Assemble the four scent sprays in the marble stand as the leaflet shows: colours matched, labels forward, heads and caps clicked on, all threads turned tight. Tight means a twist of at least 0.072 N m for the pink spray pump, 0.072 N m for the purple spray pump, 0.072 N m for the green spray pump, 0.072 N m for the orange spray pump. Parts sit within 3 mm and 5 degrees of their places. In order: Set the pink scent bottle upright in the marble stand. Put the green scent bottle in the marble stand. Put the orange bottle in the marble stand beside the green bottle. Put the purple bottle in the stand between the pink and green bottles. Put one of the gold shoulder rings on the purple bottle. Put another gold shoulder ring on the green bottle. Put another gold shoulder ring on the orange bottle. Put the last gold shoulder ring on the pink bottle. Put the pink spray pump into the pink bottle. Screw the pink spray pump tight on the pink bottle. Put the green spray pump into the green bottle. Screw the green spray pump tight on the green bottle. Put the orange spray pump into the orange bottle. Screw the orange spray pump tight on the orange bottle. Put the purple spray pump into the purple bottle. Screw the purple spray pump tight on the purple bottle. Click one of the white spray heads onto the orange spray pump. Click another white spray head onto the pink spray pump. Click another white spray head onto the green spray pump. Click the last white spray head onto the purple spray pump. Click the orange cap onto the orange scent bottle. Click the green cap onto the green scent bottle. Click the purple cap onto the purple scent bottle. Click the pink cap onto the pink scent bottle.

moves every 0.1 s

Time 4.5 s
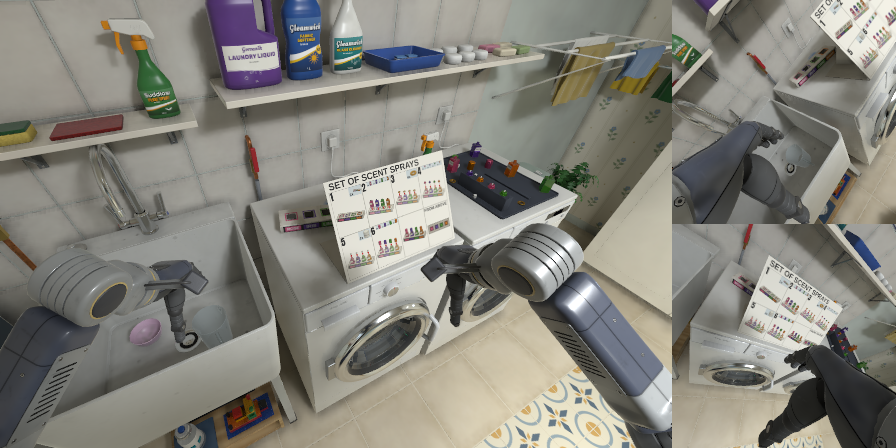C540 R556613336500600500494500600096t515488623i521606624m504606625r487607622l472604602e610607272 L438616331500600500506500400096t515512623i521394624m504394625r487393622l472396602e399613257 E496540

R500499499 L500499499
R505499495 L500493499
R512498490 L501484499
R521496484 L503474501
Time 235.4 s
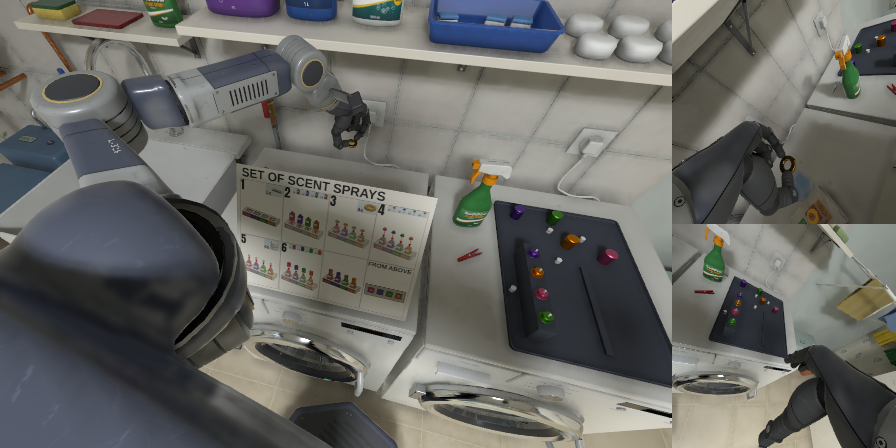C552 R620605239500600500564500577096t515488623i521606624m504606625r487607622l472604602e588609166 L512606396500600500428500430011t518473607i519437609m507456563r490457556l478458551e428553337 E539552

L454511526500496500500e485513489
L454514525500497501500e487515490
L454516523501497501500e489515491
L454519521501497500500e489516489
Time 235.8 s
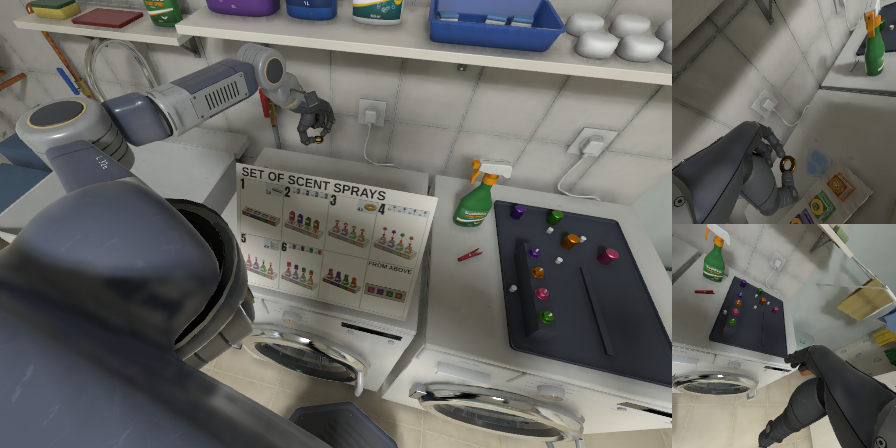C552 R620605239500600500564500577096t515488623i521606624m504606625r487607622l472604602e589609166 L492613407500600500432500427011t518473607i519437609m507456563r490457556l478458551e422559332 E539552

L454523518500497500500e491519490
L455526515500497500500e494521492
L455529514500497500500e496522493
L457529513501497500500e498519495
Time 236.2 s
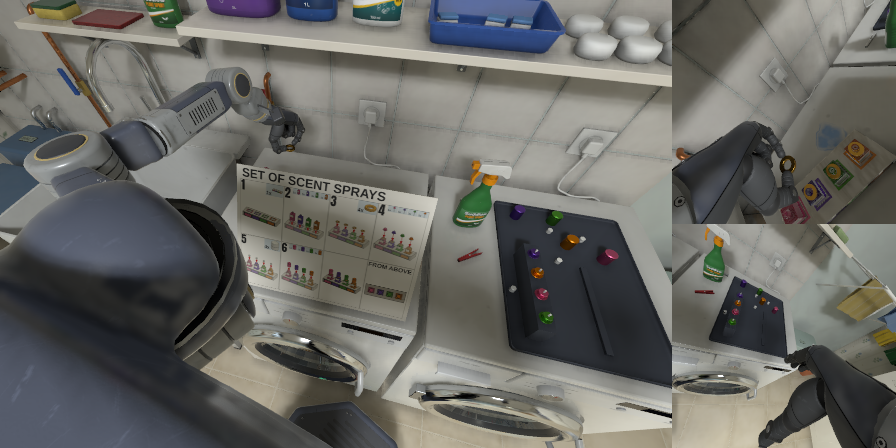C552 R620605239500600500564500577096t515488623i521606624m504606625r487607622l472604602e588609167 L473625415500600500435500424011t518473607i519437609m507456563r490457556l478458551e419569328 E539552

L458530512501497500500e500519496
L462530511500498501500
L467529510500498501500
L475526507t498496496m500499499
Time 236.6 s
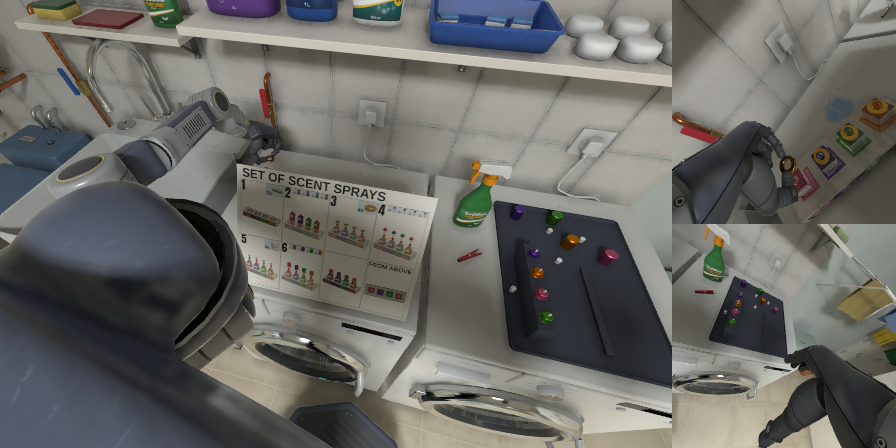C552 R620605239500600500564500577096t515488623i521606624m504606625r487607622l472604602e588610166 L457639420500600500438500422011t518473607i519437609m507456563r490457556l478458551e421577327 E539552

L482521504501499500500
L490514502
L497508500500499500500
L500502499
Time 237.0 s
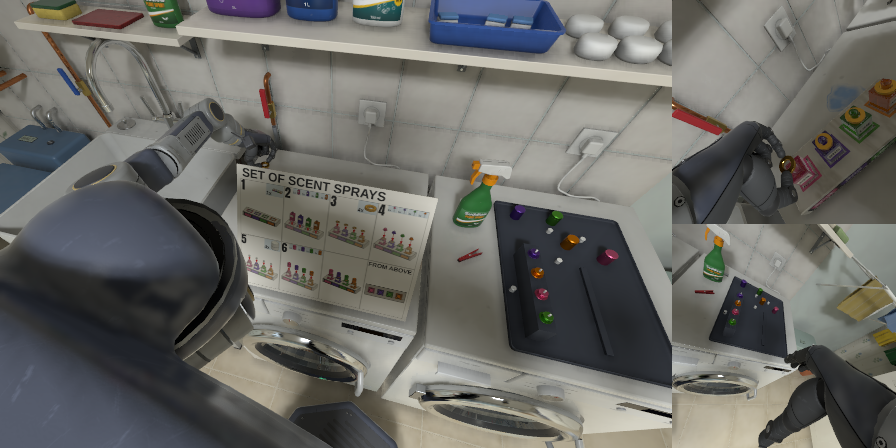C552 R620605239500600500564500577096t515488623i521606624m504606625r487607622l472604602e588610166 L453645421500600500438500421012t517472607i519437609m507455562r490457556l478458551e423581327 E539552

hold
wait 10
L500500498
L500502497
L500503497
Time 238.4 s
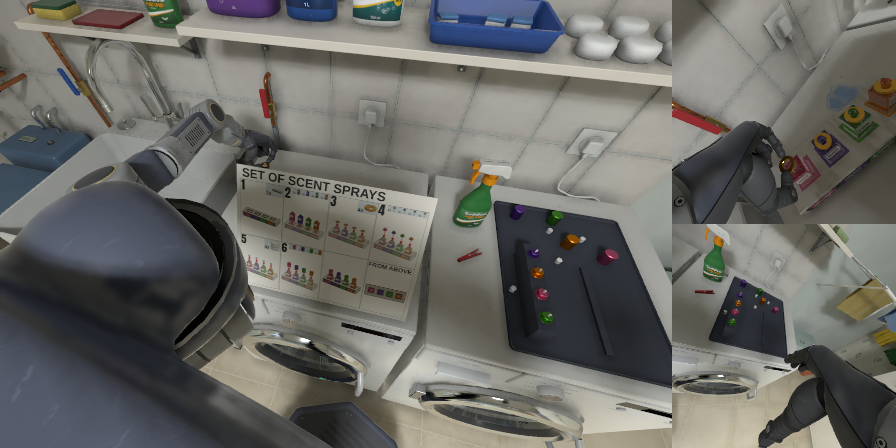C552 R620605239500600500564500577096t515488623i521606624m504606625r487607622l472604602e588610166 L453645421500600500439500421012t517472607i519437610m507455562r490457556l478458551e423582327 E539552

L500503499
L500503501
L500503502t499497498i501511494
L500503501
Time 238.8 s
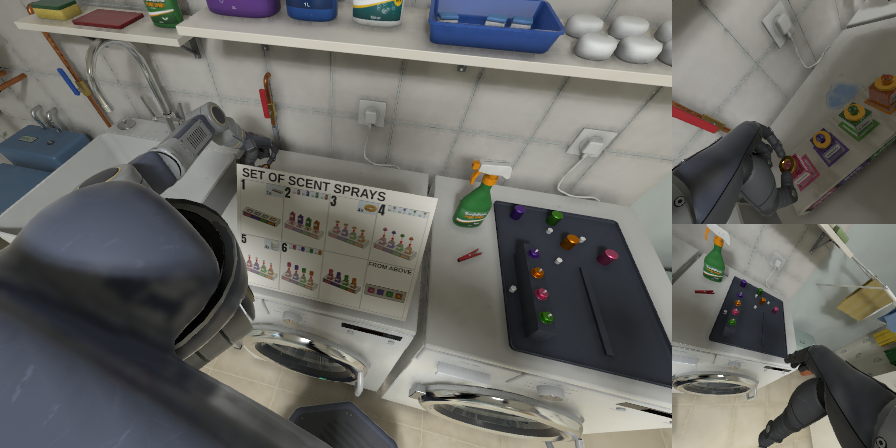C552 R620605239500600500564500577096t515488623i521606624m504606625r487607622l472604602e588610167 L453647422500600500439500421012t517472607i518437609m507455562r490457556l478458551e424583328 E539552

L500503499
L499504498
L499505498i502509495r500499499
L500505499t499500498i501507496l500500499
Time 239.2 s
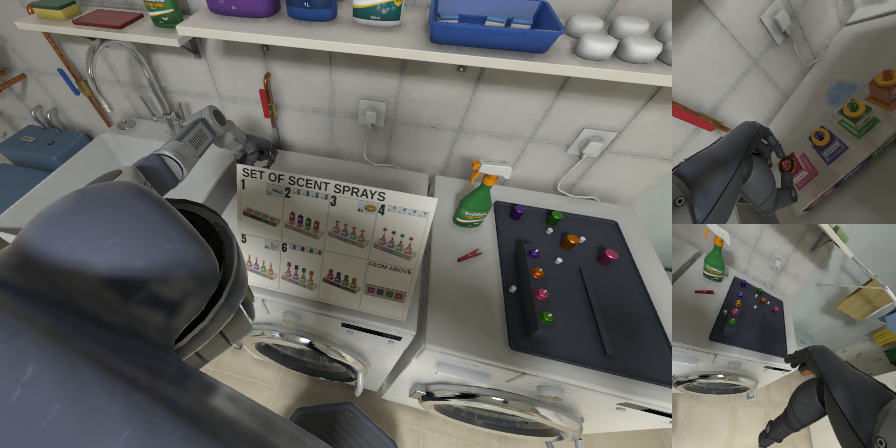C552 R620605239500600500564500577096t515488623i521606624m504606625r487607622l472604602e588610167 L453649422500600500439500421012t517473608i518437609m507455562r490457556l478458551e424584328 E539552

Lt499501498i501506497m500500501l501500500
Li501506497m500500502r500501501
Ll501500502
Lt500498499r500501502
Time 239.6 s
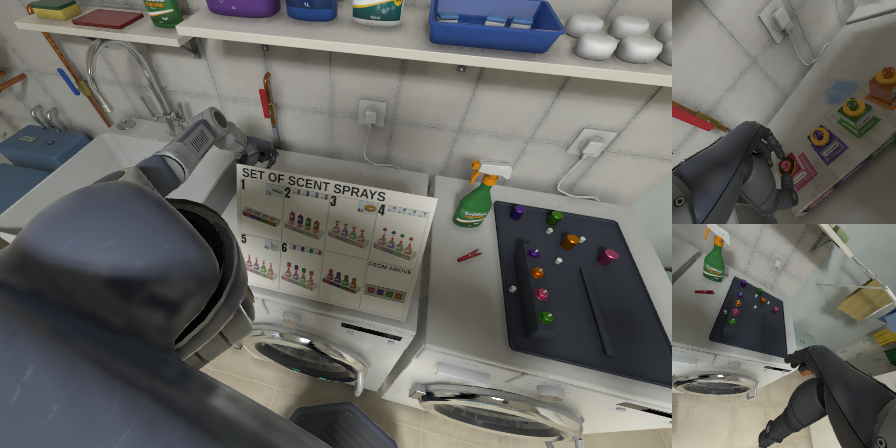C552 R620605239500600500564500577096t515488623i521606624m504606625r487607622l472604602e588610166 L453650422500600500439500421013t516475607i518439608m506455564r490458557l479459551e425584328 E539552

Lt500498499i501504498
Lt500499499i500502499r500500499l500500499
Lt500501500i500499500
Lt500502500i500498500
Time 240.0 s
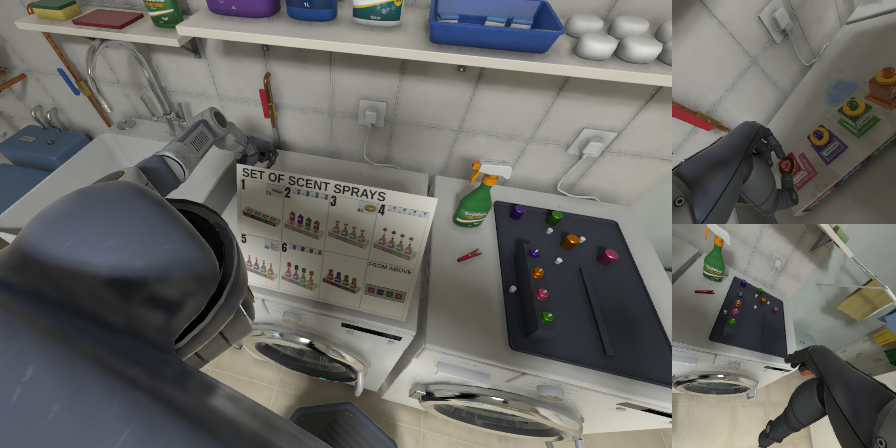C552 R620605239500600500564500577096t515488623i521606624m504606625r487607622l472604602e588610166 L453650422500600500439500421013t517475607i518439608m506455564r490458557l479459552e425584328 E539552

Lt499504501i499497500
Lt499505500i499496500
Lt500502500i499492500m500501504r500501504l500501501
Lt501498499m500501507l500502505
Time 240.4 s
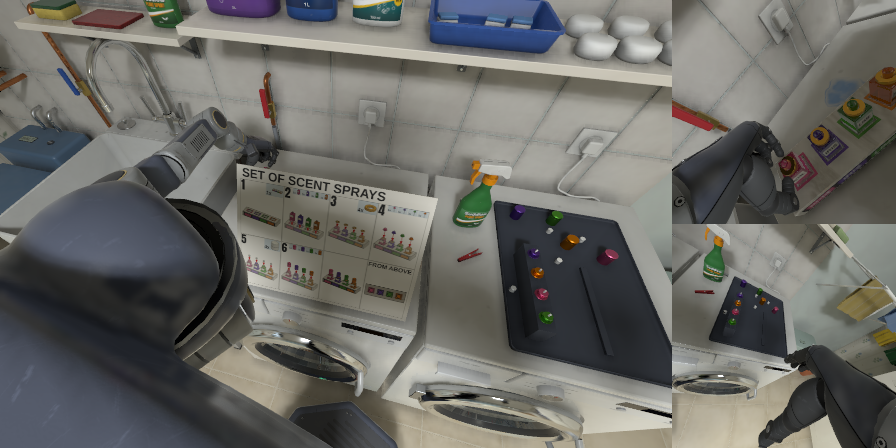C552 R620605239500600500564500577096t515488623i521606624m504606625r487607622l472604602e588610167 L453650422500600500439500421021t516480607i517433608m506455565r490458557l478459551e425584328 E539552

Lm500501507r500502504l500501504
L500495499m500500505r500501505l500501503e498495501
L501488498m500500503l500500502e495491500
L504479497r500499503
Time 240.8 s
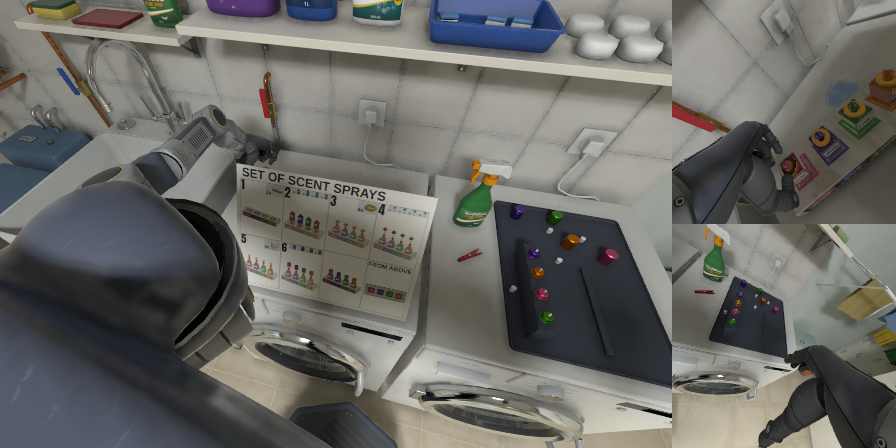C552 R620605239500600500564500577096t515488623i521606624m504606625r487607622l472604602e589609166 L453648422500600500438500421019t517477606i517429608m506456573r490460563l478461556e424582328 E539552

L509472496m500500501r500500502l501500502
L521469493r500500502
L534469489l500500502e493481500
L542473486i500501500l500500502e495480501
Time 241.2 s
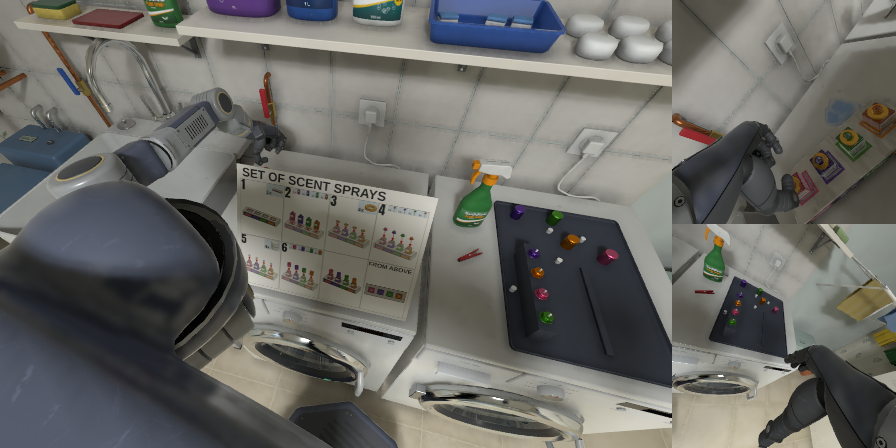C552 R620605239500600500564500577096t515488623i521606624m504606625r487607622l472604602e589609166 L462636419500600500438500421019t517477606i517429608m506456574r490460566l479461558e420576327 E539552

L547478485e499481504
L549483483e503484507
L550486482e506485509
L549487481e508486510
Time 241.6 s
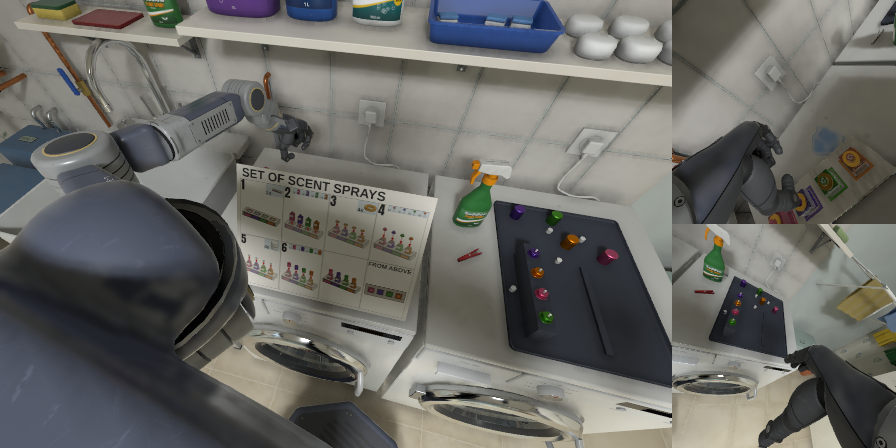C552 R620605239500600500564500577096t515488623i521606624m504606625r487607622l472604602e588609167 L483628412500600500439500421019t517477606i517430608m506456574r490460566l479461560e421568330 E539552

L549488479e511486512
L548488478e513486513
L548489477e517487515
L548489476e520488516
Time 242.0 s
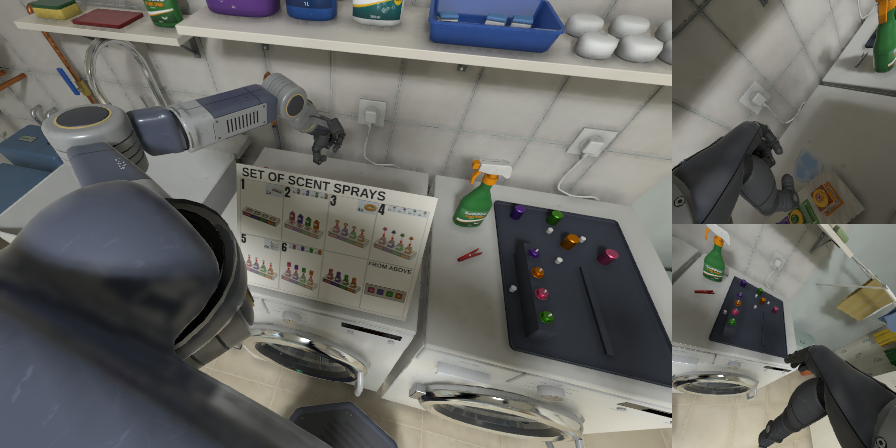C552 R620605239500600500564500577096t515488623i521606624m504606625r487607622l472604602e589609167 L505623403500600500438500421019t517477606i517430608m506456574r490460566l479461560e426561335 E539552

L548490475e521489515
L547491475e524491516
L547491475e527491516
L547490475e530492516
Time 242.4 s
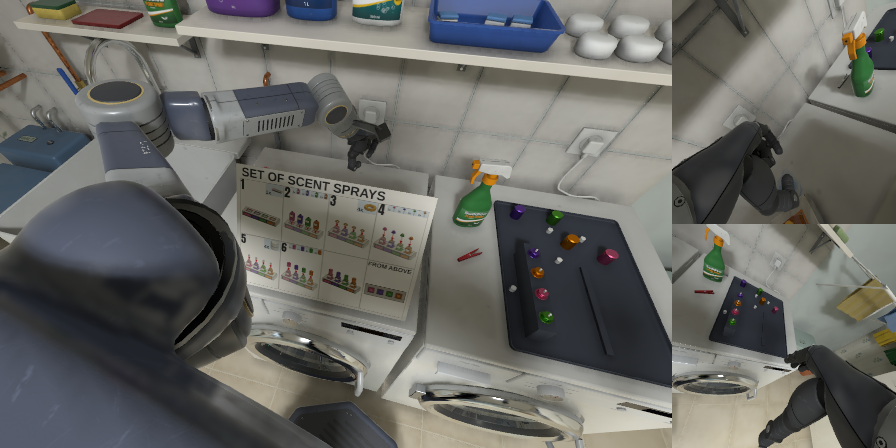C552 R620605239500600500564500577096t515488623i521606624m504606625r487607622l472604602e589609166 L525619392500600500439500421019t517477606i517430608m506456574r490460566l479461560e437557342 E539552

L546491474e532494515
L546492473e535495514
L546493472e539497513
L546493472e540497511
